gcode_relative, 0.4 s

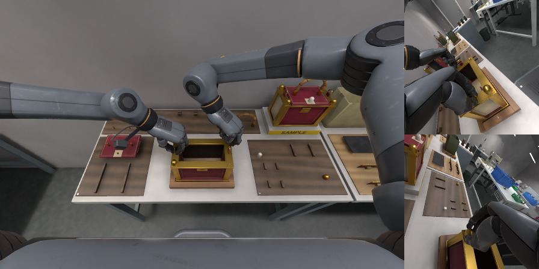R 441 -89 931, 0 -1 -100, -59 -81 1, 11, tips 16 33 123, 25 62 124, 6 59 124, -14 43 56. L 393 88 927, 0 -1 -100, 0 100 -1, 0, tips 17 -38 122, 24 -53 124, 6 -53 124, -14 -43 56. Base. Head 0 55. Camera 121 1 1405, 57 0 -82, 0 -100 0

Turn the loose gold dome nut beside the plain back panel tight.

T1 G91 G1 X-0.2 Y0.1 Z0.0 A0.2 B-0.1 C11.7 S15.4
T1 M100 (thumb) -3.0 -16.2 5.0
T1 M100 (index) 1.0 10.4 2.9
T1 M100 (middle) 0.0 7.2 2.0
